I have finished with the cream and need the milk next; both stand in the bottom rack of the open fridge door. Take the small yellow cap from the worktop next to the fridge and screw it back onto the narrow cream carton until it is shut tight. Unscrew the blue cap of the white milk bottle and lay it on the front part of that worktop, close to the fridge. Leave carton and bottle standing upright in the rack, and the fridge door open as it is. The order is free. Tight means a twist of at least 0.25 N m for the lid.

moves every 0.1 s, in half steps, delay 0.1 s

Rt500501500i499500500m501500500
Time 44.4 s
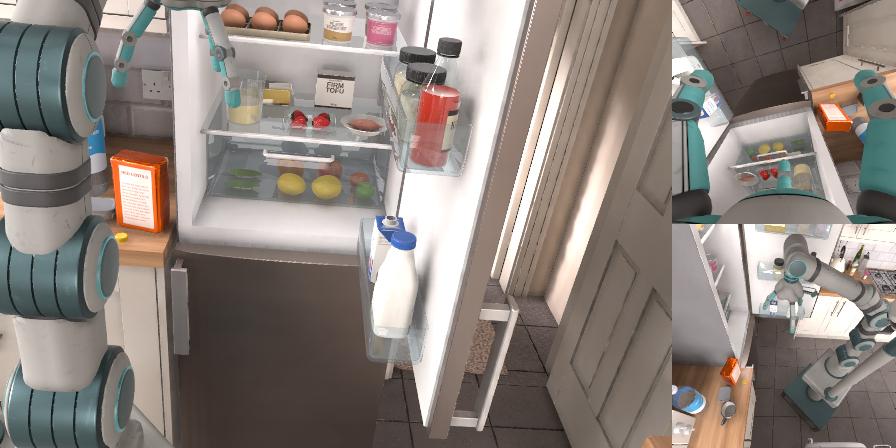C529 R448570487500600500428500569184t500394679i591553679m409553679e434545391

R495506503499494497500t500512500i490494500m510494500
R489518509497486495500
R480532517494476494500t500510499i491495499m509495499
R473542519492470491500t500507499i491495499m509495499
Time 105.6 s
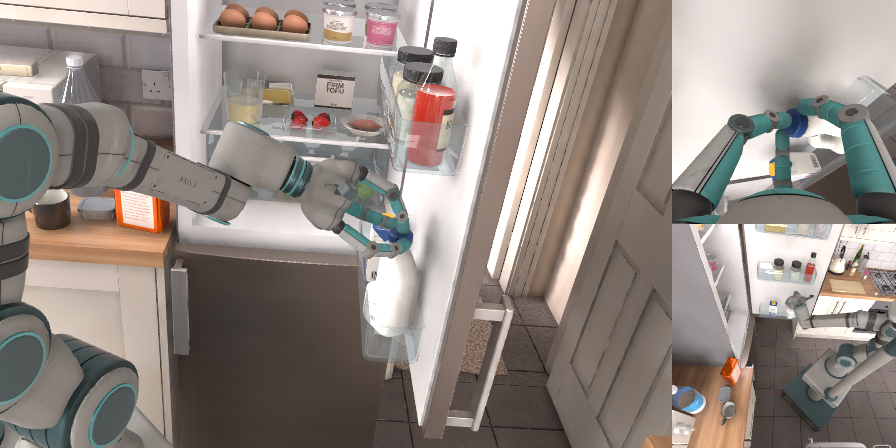C529 R537617467591540511460592495022t500501672i528514678m472513678e427555367

R500494494502454501500
R501492496502464501500
R501492496502474501500
R501492496502478501500
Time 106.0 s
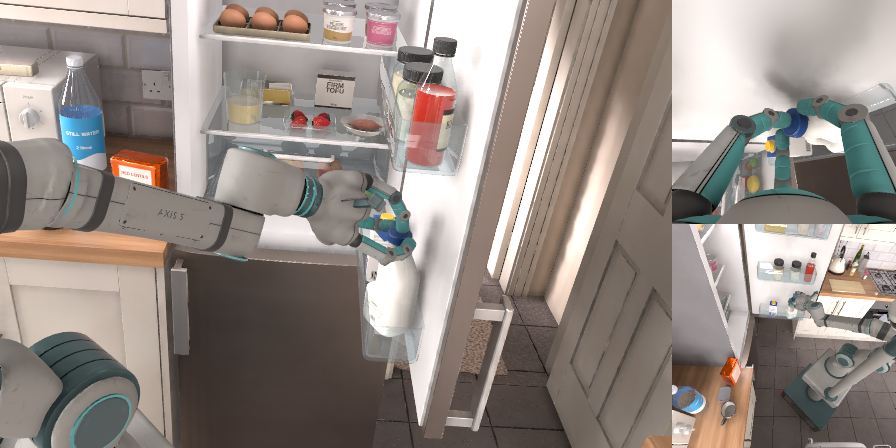C529 R536617467582540541464592481022t500501673i528514678m472513678e412561357

R501494496500478500500
R501494496499476502500
R503496497499474502500
R503496497500472500500
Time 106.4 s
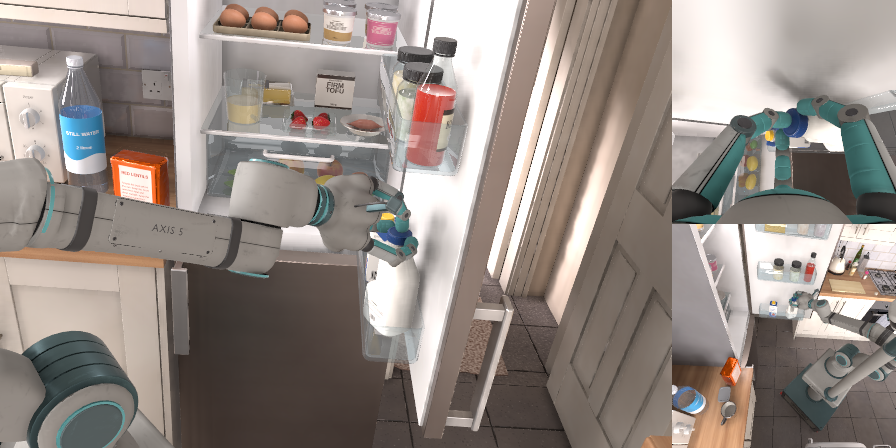C529 R536617467574541554468591475022t500501673i528514678m472513678e404568359

R501496496502470501500e485528527
R501496496502466501500e499496535
R503496497500456500500e517470552
R506494495500454500500
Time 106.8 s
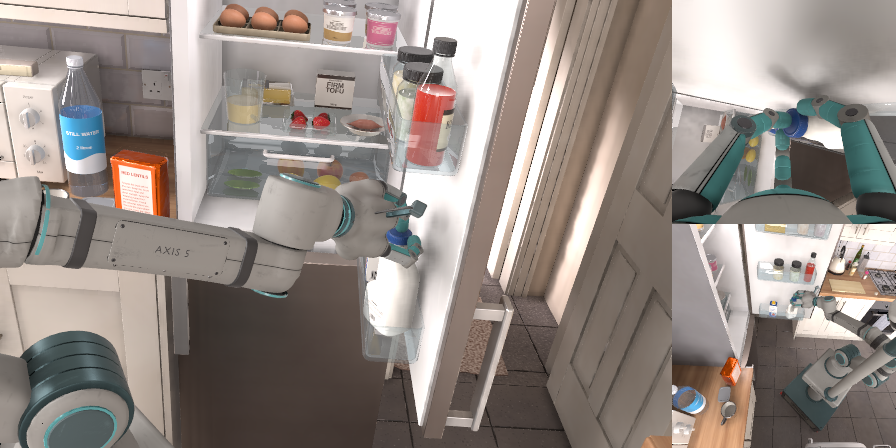C529 R536617467559541570474591468022t500501673i528514678m472513678e401574365

R503498497500470500500m515496494
R500496500
R499492502
R500488500
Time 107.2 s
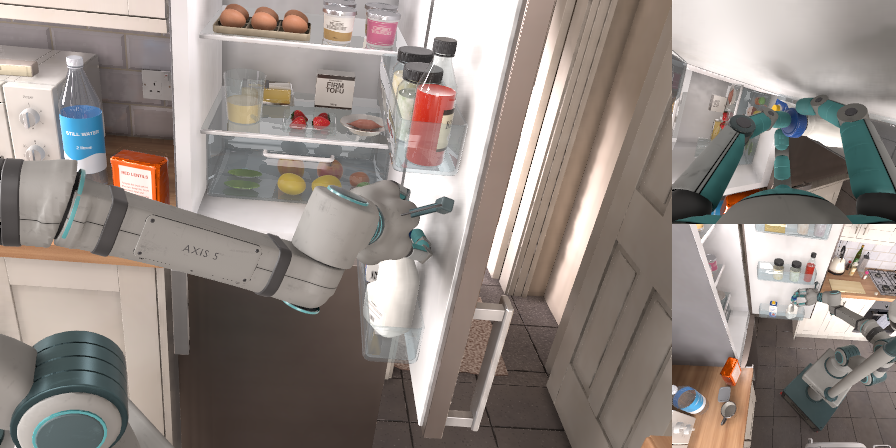C529 R536615467542540581483591463021t500500673i528513678m472512678e405569373

hold
hold
hold
Ri485496494
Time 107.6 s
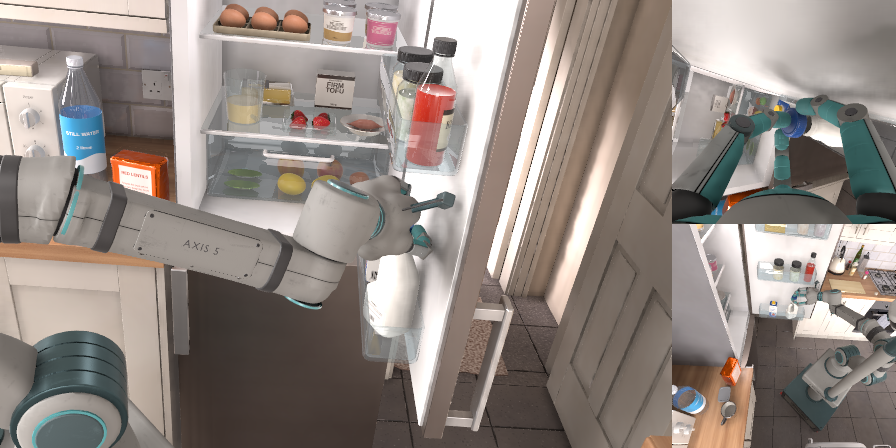C529 R536613467542541581482591463021t500500673i528513678m472512678e405569373

hold
hold
hold
R500502500
hold
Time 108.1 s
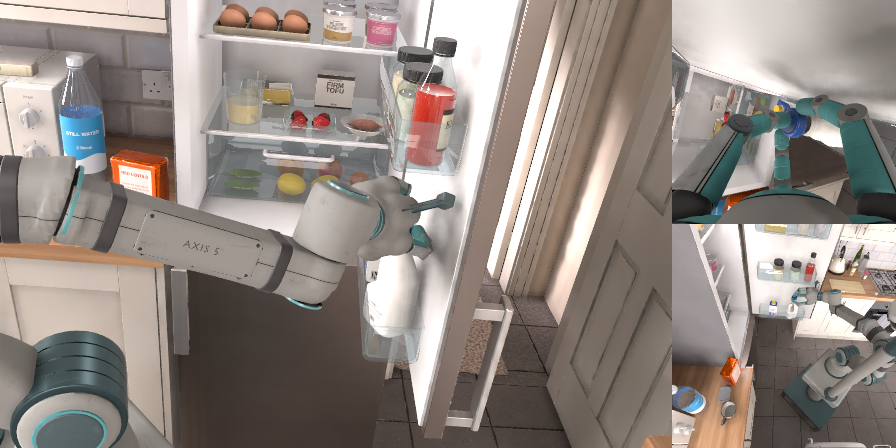C529 R536614467542541581482591463021t500500673i528513678m472512678e405569373

Rm515497494
Rt500502499
hold
R487500502
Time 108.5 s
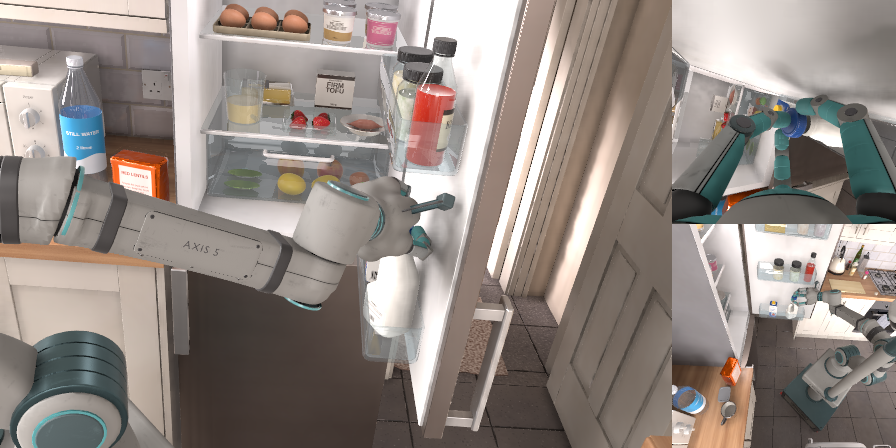C529 R536614467542541581482591463021t500500673i527513678m472512678e405569373

R460500508
R435500521
R419502537
R417506551
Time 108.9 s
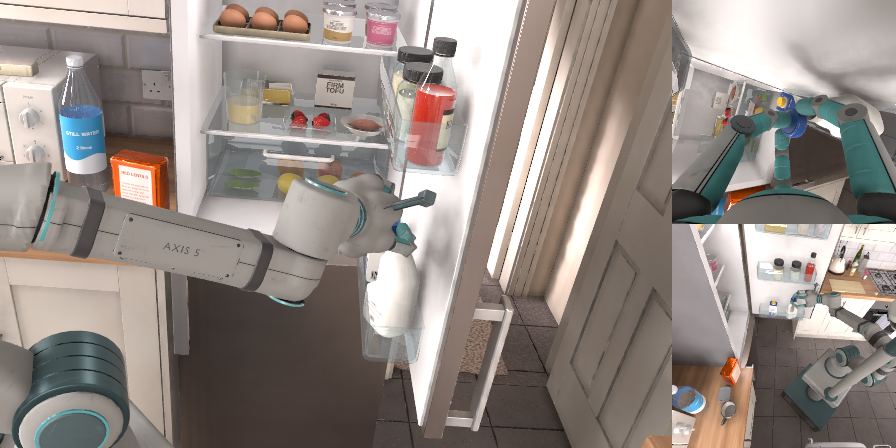C529 R528614470542540581482591464021t500500673i528513678m472512678e399571369

R420508561e502506434
R419512558499498502500e519502435
R415518551e522508436
R411520543500496500500i485497494e529512436
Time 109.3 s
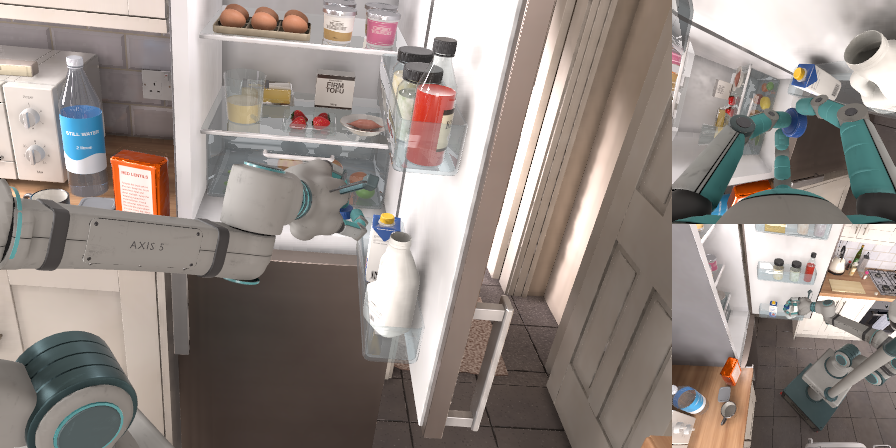C529 R509616482542541581482591463021t500500673i528513678m472512678e399574354

R409524536
R406526531499496502500
R405524529499494502500i485496494
R406526527
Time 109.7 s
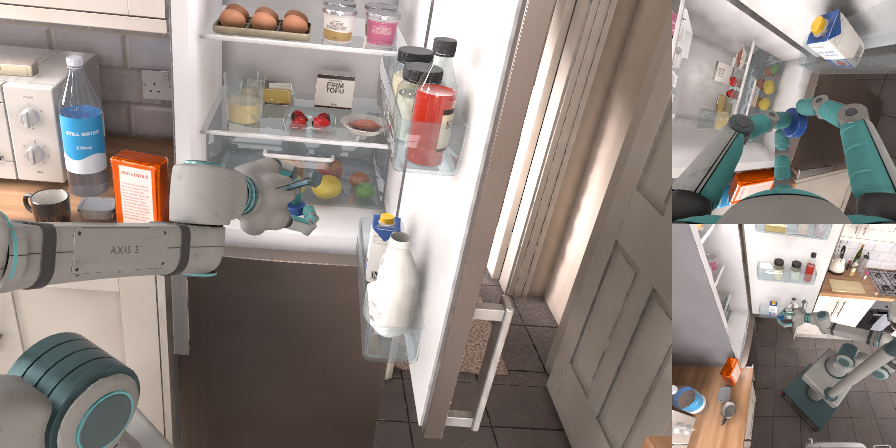C529 R489621490541541581482591463021t500501673i527513678m472512678e407575340

R406528525499494502500
R407528523
R407528521500494500500
R407528521
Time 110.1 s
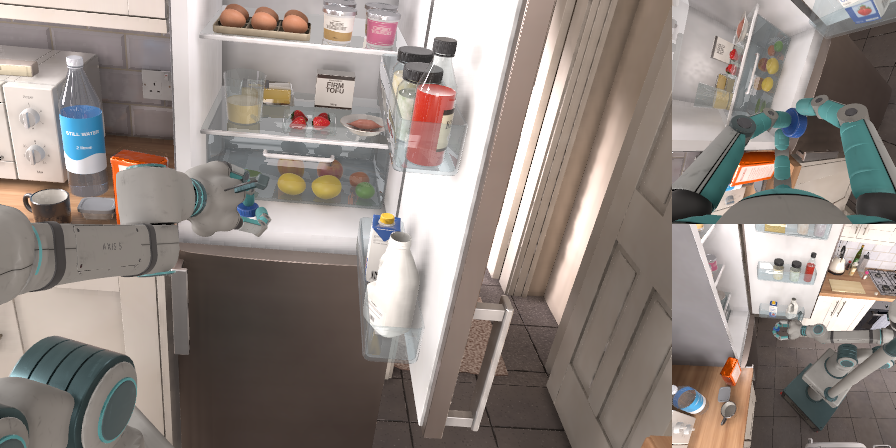C529 R468627496538542582483591462021t500500673i527513678m472512678e423570334

R405526521499496502500
R405528521497494501500
R405530521t500502498e552494556
R405530522499494502500e539504563
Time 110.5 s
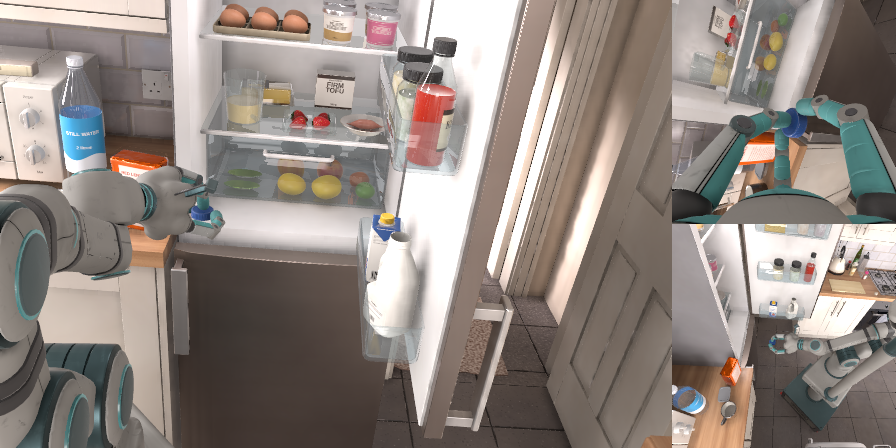C529 R447634501535543583484590460021t500500673i527513678m472512678e440564343

R406532525499492502500e518492571
R407532527e500484580
R409532530500494500500t500502499
R410534532497492501500
